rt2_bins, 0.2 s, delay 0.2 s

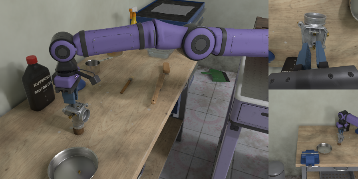R 721 -810 152, 2 -2 -100, 96 29 1, 15. Camera 1234 -332 622, -76 -35 -55, -42 91 -1

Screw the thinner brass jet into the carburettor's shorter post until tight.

0 128 128 128 127 127 128 237
